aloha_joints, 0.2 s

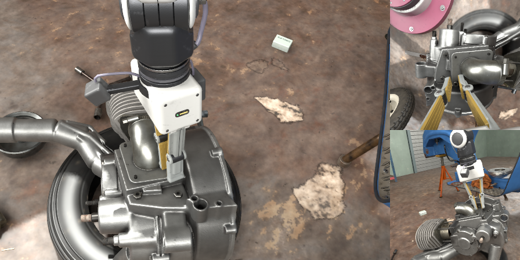R joints 37 102 68 -37 16 66, 358 -309 338, -14 -10 -98, 90 40 -17, 18. Camera 24 -275 871, 60 -11 -79, -4 -99 10
[0.639, 1.783, 1.189, -0.647, 0.280, 1.149, 0.13]

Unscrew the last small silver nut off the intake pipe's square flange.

[0.619, 1.784, 1.197, -0.776, 0.279, 1.645, 0.13]
